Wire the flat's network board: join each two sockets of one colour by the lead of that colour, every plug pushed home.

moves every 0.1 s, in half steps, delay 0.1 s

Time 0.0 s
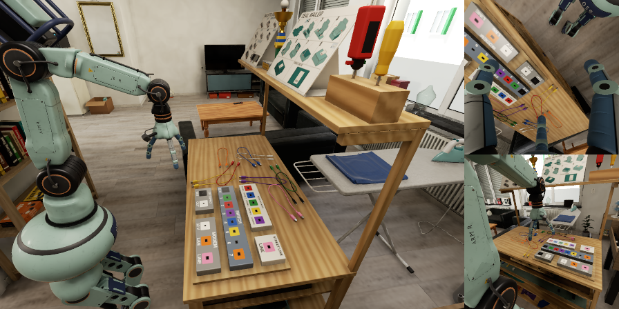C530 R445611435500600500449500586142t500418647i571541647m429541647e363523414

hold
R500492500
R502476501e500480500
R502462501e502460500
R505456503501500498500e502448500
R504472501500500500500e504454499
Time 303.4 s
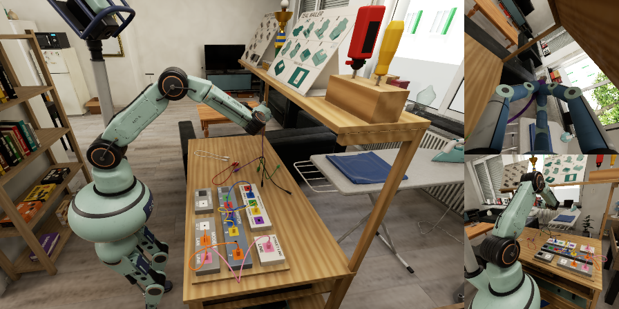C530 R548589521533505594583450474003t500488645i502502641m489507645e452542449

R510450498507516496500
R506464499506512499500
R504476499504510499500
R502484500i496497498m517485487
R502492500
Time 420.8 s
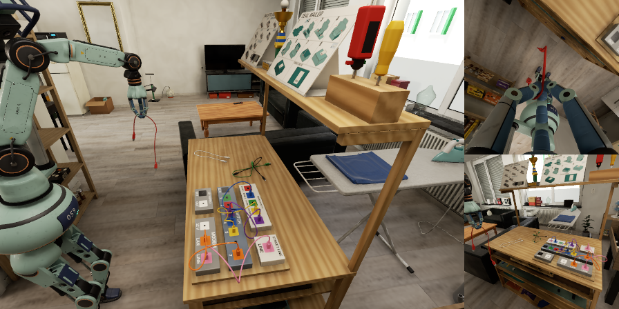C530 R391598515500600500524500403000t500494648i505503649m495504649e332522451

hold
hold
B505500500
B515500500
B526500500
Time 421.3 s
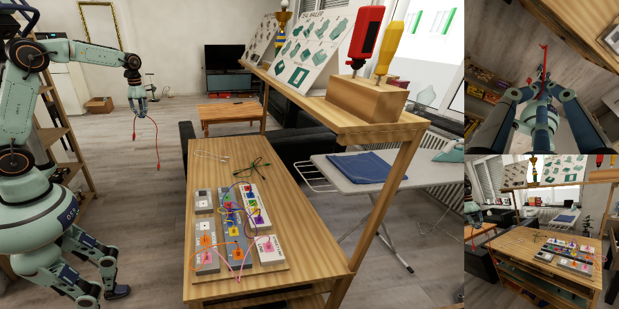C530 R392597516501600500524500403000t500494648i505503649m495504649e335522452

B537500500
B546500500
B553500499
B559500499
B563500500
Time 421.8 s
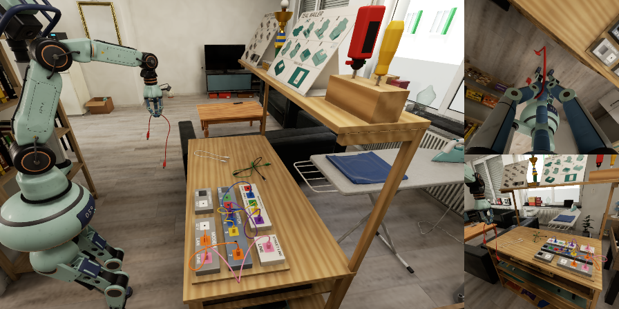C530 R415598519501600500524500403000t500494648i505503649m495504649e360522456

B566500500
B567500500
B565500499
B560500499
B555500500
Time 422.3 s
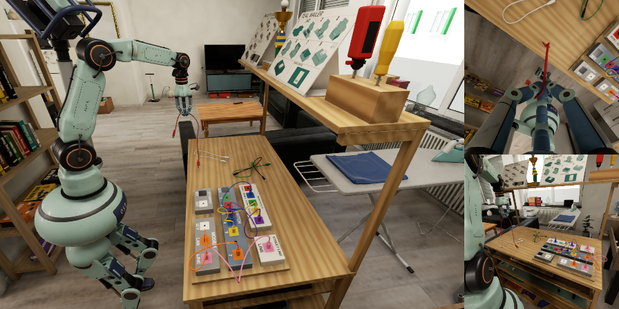C530 R455598526500600500524500403000t500494648i505503649m495504649e395522462

B549500500
B540500500
B531500500
B520500500
B509500500
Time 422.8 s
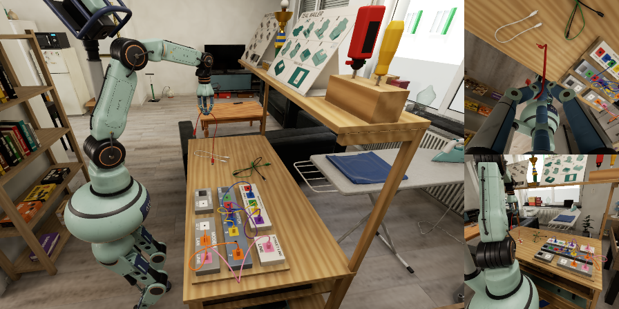C530 R474598529500600500524500403000t500494648i505503649m495504649e415522465

hold
hold
hold
hold
hold
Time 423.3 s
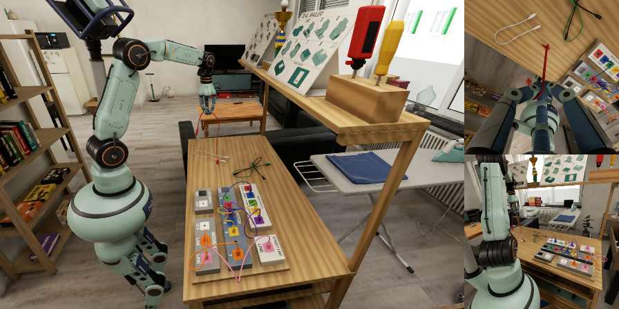C530 R474598529500600500524500403000t500494648i505503649m495504649e415522465

hold
hold
hold
hold
hold
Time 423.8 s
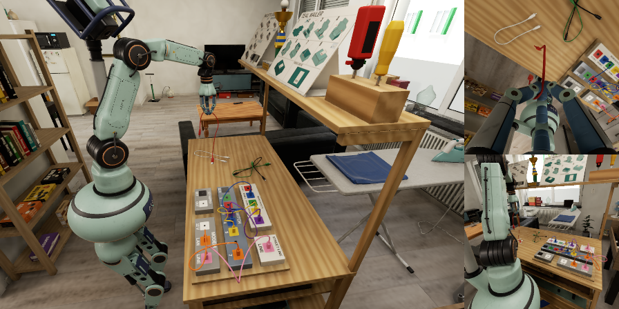C530 R474598529500600500524500403000t500494648i505503649m495504649e415522465

hold
hold
hold
hold
hold
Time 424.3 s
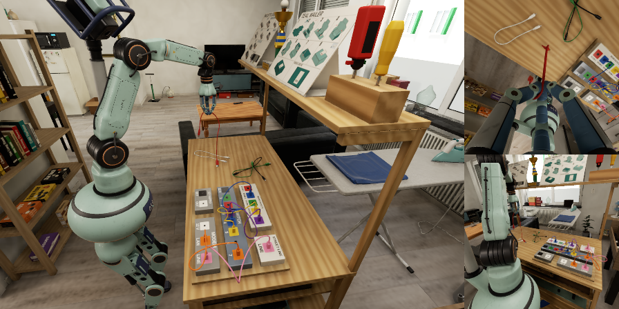C530 R474598529500600500524500403000t500494648i505503649m495504649e415522465

hold
hold
hold
hold
hold
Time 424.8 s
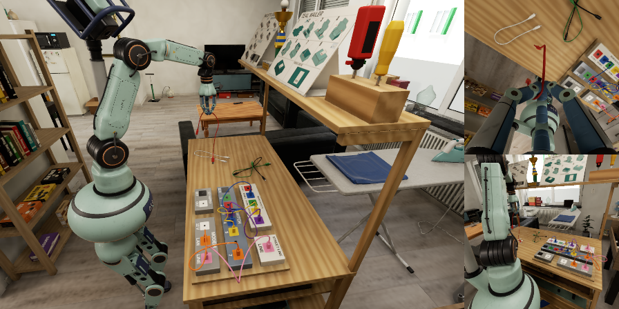C530 R474598529500600500524500403000t500494648i505503649m495504649e415522465

hold
hold
hold
hold
hold
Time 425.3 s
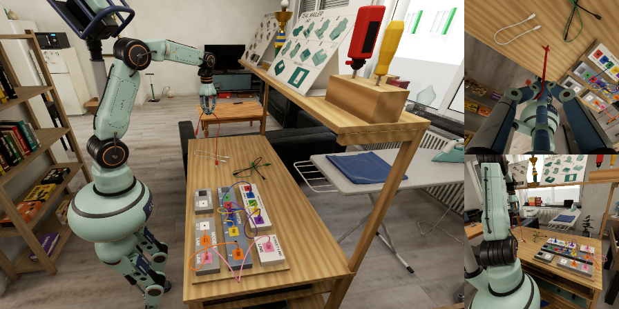C530 R474598529500600500524500403000t500494648i505503649m495504649e415522465

hold
hold
hold
hold
hold
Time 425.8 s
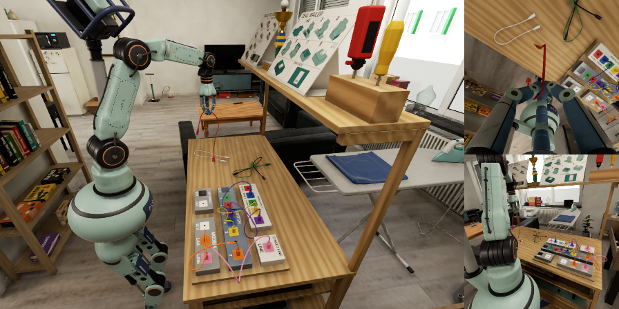C530 R474598529500600500524500403000t500494648i505503649m495504649e415522465

hold
hold
hold
hold
hold
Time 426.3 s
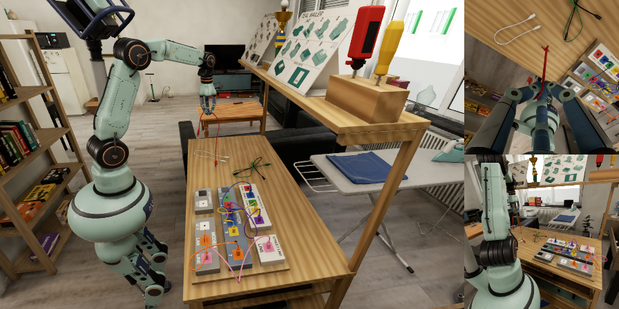C530 R474598529500600500524500403000t500494648i505503649m495504649e415522465

hold
hold
hold
hold
hold
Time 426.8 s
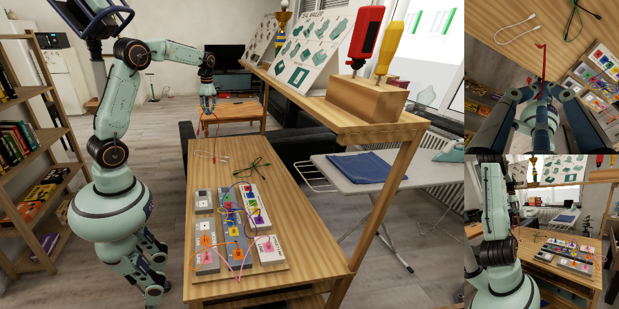C530 R474598529500600500524500403000t500494648i505503649m495504649e415522465

hold
hold
hold
hold
hold
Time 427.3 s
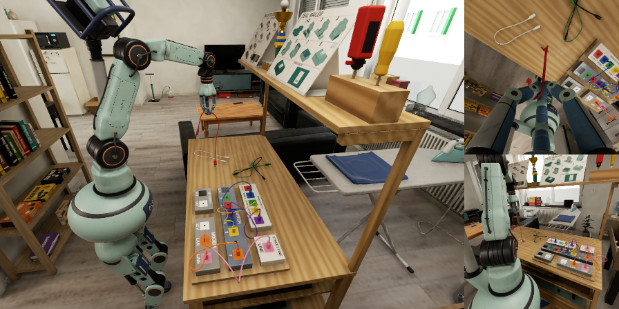C530 R474598529500600500524500403000t500494648i505503649m495504649e415522465

hold
hold
hold
hold
hold
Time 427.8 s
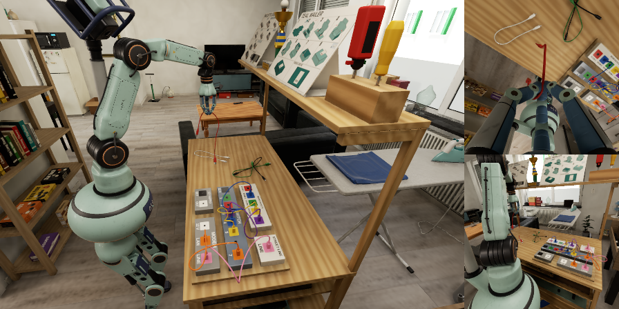C530 R474598529500600500524500403000t500494648i505503649m495504649e415522465

hold
hold
hold
hold
hold
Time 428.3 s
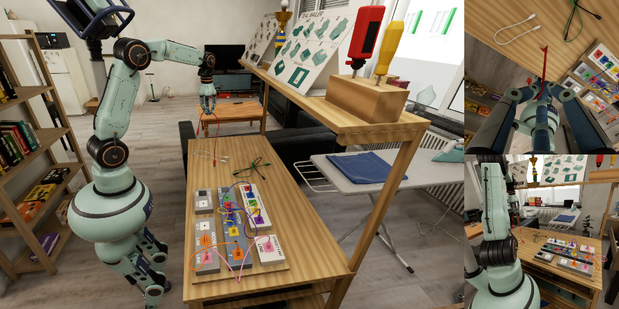C530 R474598529500600500524500403000t500494648i505503649m495504649e415522465

hold
hold
hold
hold
hold
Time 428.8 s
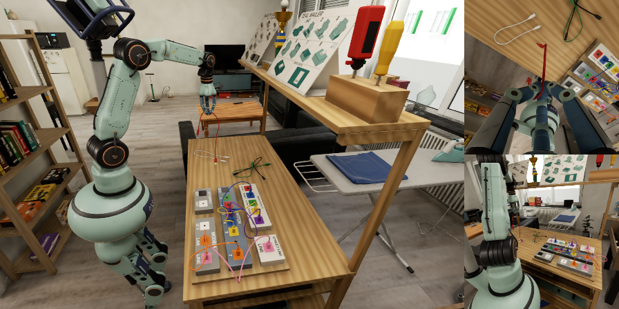C530 R474598529500600500524500403000t500494648i505503649m495504649e415522465

hold
hold
hold
hold
hold
